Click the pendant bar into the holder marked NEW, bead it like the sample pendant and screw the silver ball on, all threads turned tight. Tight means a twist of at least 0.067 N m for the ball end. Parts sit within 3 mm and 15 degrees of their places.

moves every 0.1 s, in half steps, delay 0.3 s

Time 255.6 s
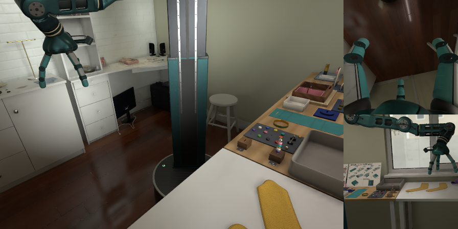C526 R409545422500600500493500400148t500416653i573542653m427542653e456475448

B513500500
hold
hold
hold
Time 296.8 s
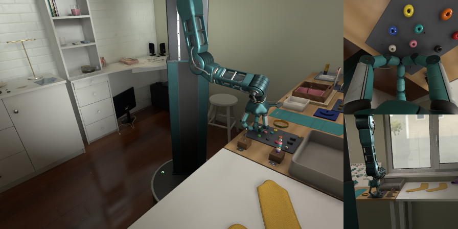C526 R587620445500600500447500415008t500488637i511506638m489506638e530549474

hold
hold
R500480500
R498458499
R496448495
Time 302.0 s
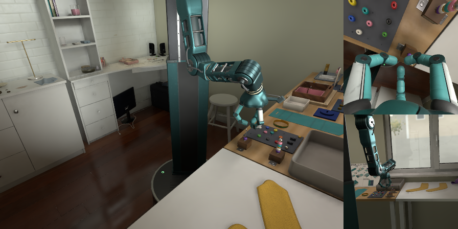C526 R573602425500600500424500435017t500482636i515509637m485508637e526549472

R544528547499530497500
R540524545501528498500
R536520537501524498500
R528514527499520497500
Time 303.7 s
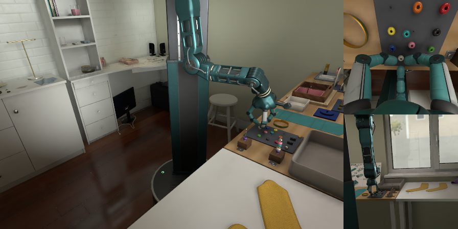C526 R595617449500600500404500472018t500482636i515509637m485508637e525550481

R500502500
Rt500503500i497498499m503498499
Rt500505500i495497500m505497500
Rt500505500m505497500
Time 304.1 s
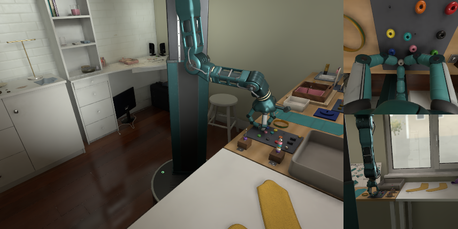C526 R595620449500600500404500472018t500482636i515509637m485508637e525550481

Rt500505500i496497500m505497500
Rt500499500i499499499m501499499
Rt500501498i496498497m504498497
Rt500504496i494496494m506496494
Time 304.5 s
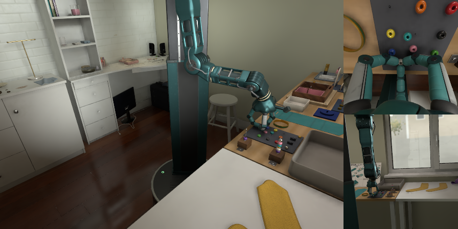C526 R595620449500600500404500472009t500487637i511506637m489506637e525550481

R500500500t500506496i493496494m508496494
hold
hold
R495476497
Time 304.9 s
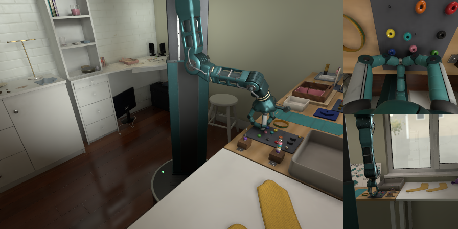C526 R595620449500600500404500472009t500486636i511506637m490506637e525550481

R489452491
R477436476
R463426462
R455422452
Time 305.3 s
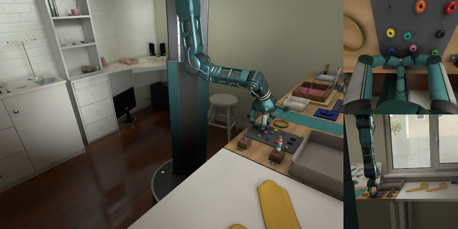C526 R595618448500600500404500472009t500486637i511506637m490506637e525550481

R452426448
R447442442
R442466439
R440496438
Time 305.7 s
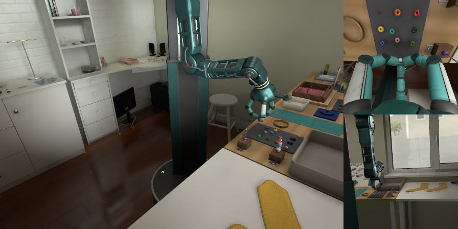C526 R588603441501600500404500472008t500487636i511506636m490506637e523550481

R443516440
R452524448
R464524460
R481516478
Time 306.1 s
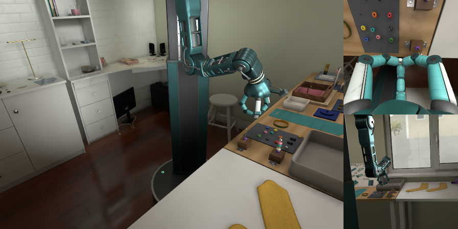C526 R576595428501600500404501472008t500487636i511506636m490506637e523550478

hold
hold
R499498502
hold
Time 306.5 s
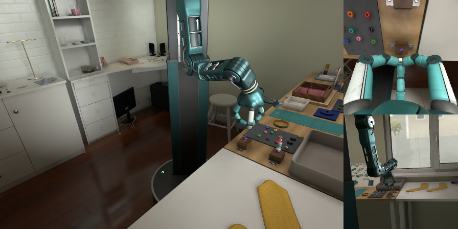C526 R568600420500600500404500472008t500487636i511506636m490506637e523549474

hold
hold
R500508500i494496496
R500516500
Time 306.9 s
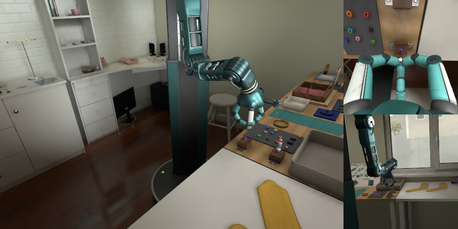C526 R568600419500600500404500472008t500487636i511506636m490506637e523550474

R500520500
R500522500
R500532500
R502542501
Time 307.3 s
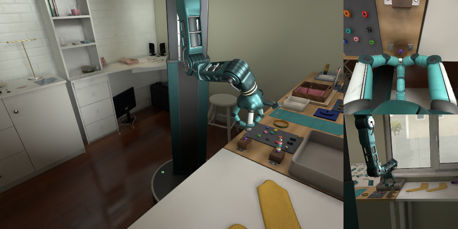C526 R567602419500600500404500472008t500487637i511506637m490506637e523550474

R502536501
R500524500
hold
R500502500
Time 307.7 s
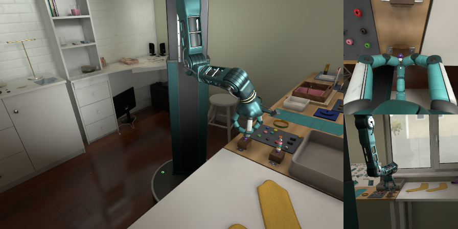C526 R567608419500600500404500472008t500487636i511506637m490506637e523550474

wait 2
Rt500503498i497498498m504497497
Rt500501500i499500500m501500500
Rt500499500i501501500m499500500
Rt500498500i502501500m498501500
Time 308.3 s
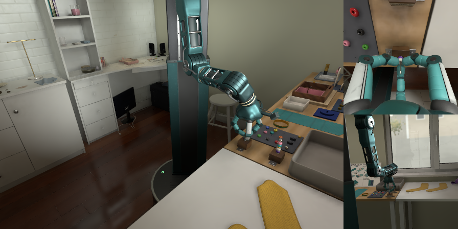C526 R567611419500600500404500472008t500487636i511506637m490506637e523550474

Rt500497500i503501500m497502500
Rt500497500i503502500m496502500
R500500500
hold
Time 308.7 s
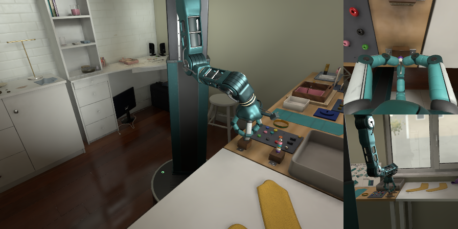C526 R567612419500600500404500472011t500486636i512507637m489507637e523550474

hold
hold
R500472500t500501500i499500500m501499500
R503444499
R513436501500502500500
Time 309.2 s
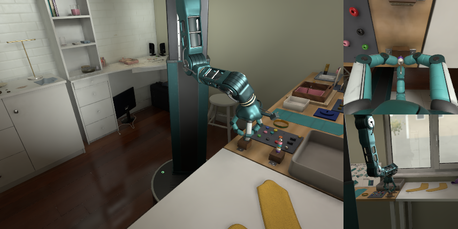C526 R567612419500600500404500472017t500483636i514508637m485508637e523550474

R530448505500504500500
R560482507500506500500
R589514509502508501500
R602528511502510501500
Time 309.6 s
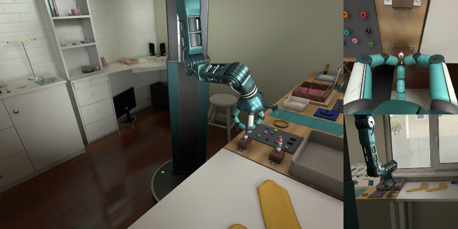C526 R569602419500600499404500473015t500484636i514508637m486508637e523550474

R602530511500512500500
R597530512499514497500
R592528511499516497500
R588526511499516497500
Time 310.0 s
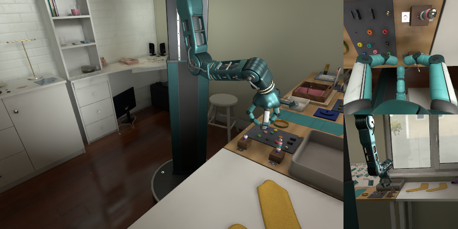C526 R586602422499600500402499478015t500484636i514508637m486508637e529548470

R586524510499518497500
R585526509498520499500
R583526508498520499500
R573522508499516497500
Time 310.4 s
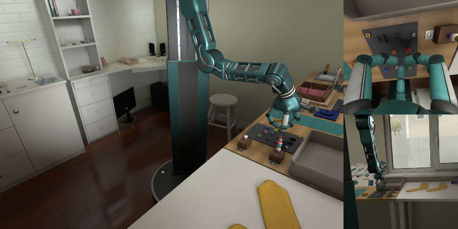C526 R604608424499600500401499488015t500484636i514508637m486508637e540545466

R557516508499514497500
R531508503
hold
hold
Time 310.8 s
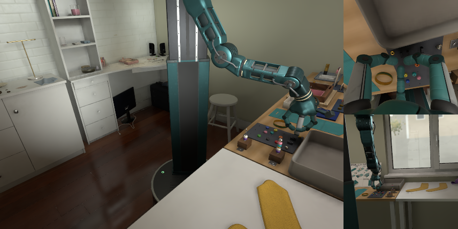C526 R624614427499600501400499503015t500484636i514508637m486508637e554538462

hold
hold
hold
hold
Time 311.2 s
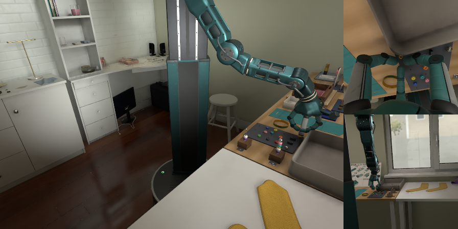C526 R628615427500600500400500507015t500484636i514508637m486508637e557536461

R500516500
R500528500
R501528498
R500520500
R500512500
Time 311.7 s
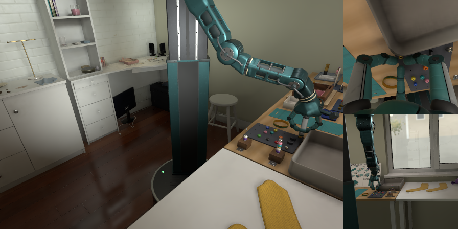C526 R628616427500600500400500507015t500484636i514508637m486508637e558536461

hold
hold
hold
Rt500505500i495497500m505497500
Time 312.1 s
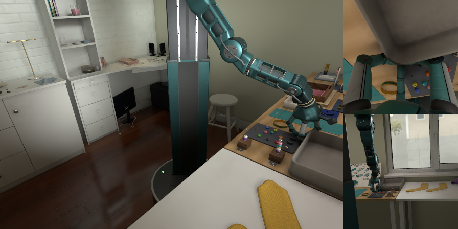C526 R628621427500600500400500507015t500484636i514508637m486508637e560534459

hold
Rt500505500i495497499m505497499
Rt500504500i495497499m505497499
Rt500501499i498499498m502499498
Rt500502497i495497496m505497496
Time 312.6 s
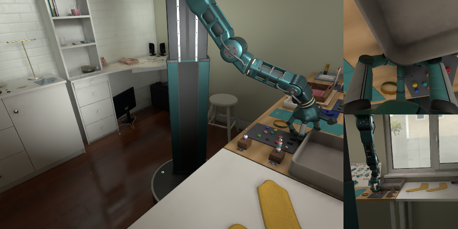C526 R628621427500600500400500507007t500488637i511506637m490506637e560534459

Rt500503497i495497495m505497495
hold
hold
R500478500
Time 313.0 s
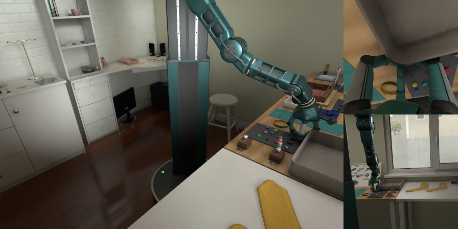C526 R628621427500600500400500507006t500489637i510506637m490506637e560534459

R498456499
R487448499
R471450498
R442456494
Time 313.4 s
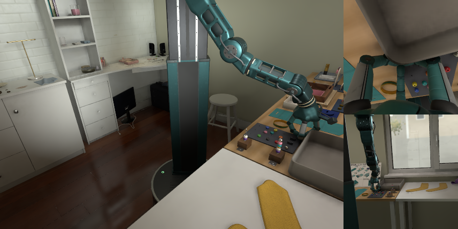C526 R628619427500600500400500507006t500489636i510506637m490506637e559535460

R417462490
R403462488
R400462489
R402462487
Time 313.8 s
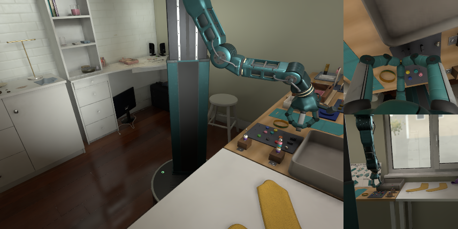C526 R622608426500600500400500507006t500489636i510506637m490506637e550541464

R402464487
R400468489
R399474488
R404494486
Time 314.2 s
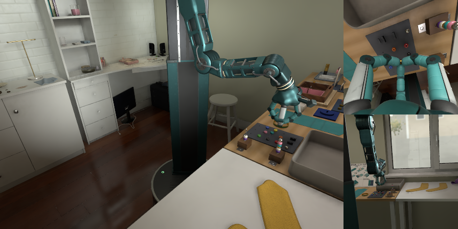C526 R603601424501600500400501507006t500489636i510506637m490506637e534547470

R412514489
R432530492
R454534494
R477522495
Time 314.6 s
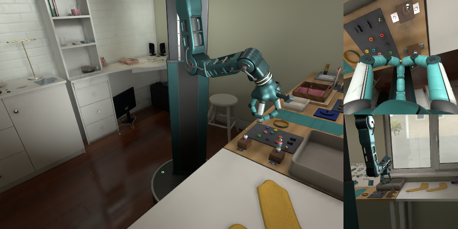C526 R581594421501600500400501507006t500489636i510506637m490506637e524550476

R494508498
R500502500
hold
hold
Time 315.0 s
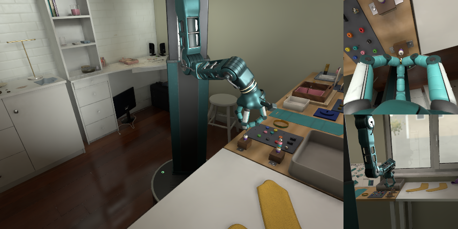C526 R568601419500600500400500507006t500489636i510506637m490506637e521550479

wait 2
R500506500
R500516500
R500528500
R500534500
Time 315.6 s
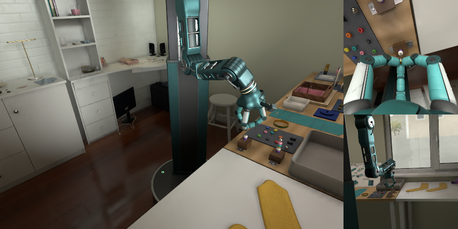C526 R568601419500600500400500507006t500489636i510506637m490506637e521550479

R500532500
R500526500
R500514500
hold
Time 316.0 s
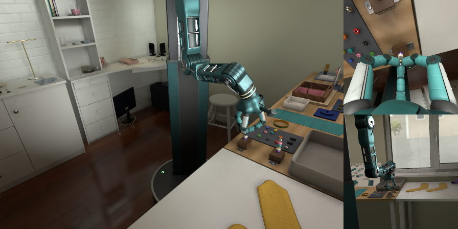C526 R568606419500600500400500507006t500489636i510506637m490506637e521550479

hold
hold
Rt500501499i497499498m503498498
Rt500501500i499500500m501500500
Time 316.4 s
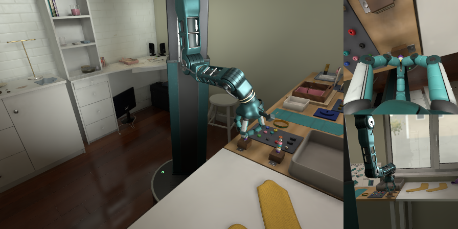C526 R568610419500600500400500507006t500489636i510506637m490506637e520550479

Rt500499500i501501500m499501500
Rt500498500i502501500m498501500
Rt500497500i503502500m497502500
Rt500497500m497502500
hold
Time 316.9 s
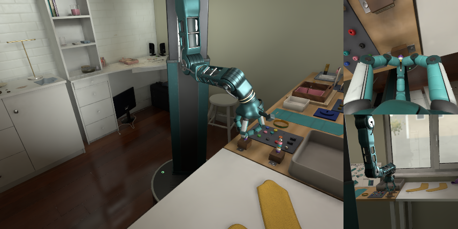C526 R568610419500600500400500507007t500488636i510506637m490506637e520550480

Ri501500499
hold
Rm500500499
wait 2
R500472500t500498500i502501500m498501500
R504446500
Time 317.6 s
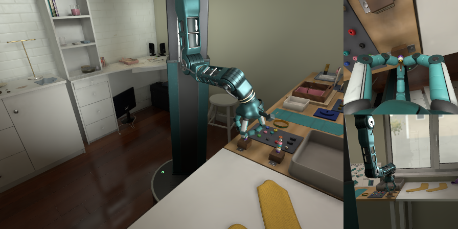C526 R568610419500600500400500507014t500485636i513508636m487508637e520550480

R520450510500502500500
R538472519500506500500
R562502530500508500500
R581528537500510500500
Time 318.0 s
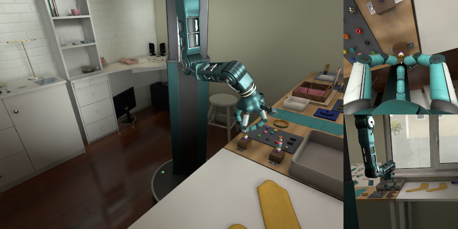C526 R568604419500600500400500507016t500483636i514508636m486508636e521550479

R582538538500514500500
R578538538500516500500
R575536536501516498500
R571534533499516497500
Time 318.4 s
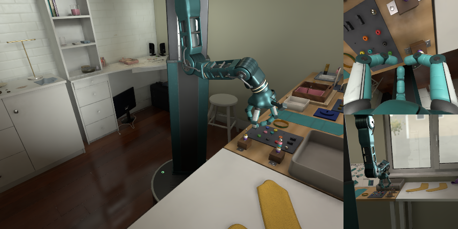C526 R580603425500600500401500513018t500483636i515509636m485509636e522550479

R562530530499516497500
R549524524499514497500
R526514514
R508504505500502500500
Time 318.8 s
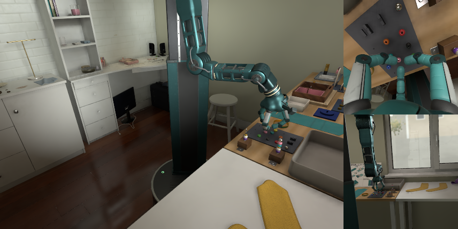C526 R599612434499600500403500526018t500483636i515509636m485509636e528549478

hold
hold
hold
hold
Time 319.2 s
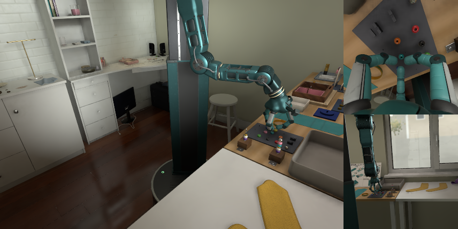C526 R604615437500600500405500531018t500483636i515509636m485509636e532549477

hold
R498512499
R497526498
R498526499
R500520500
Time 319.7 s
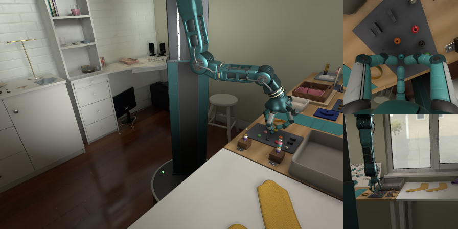C526 R604615437500600500405500531018t500483636i515509636m485509636e532549477

R501512498
hold
R500500500
Rt500503500i498499500m502499500
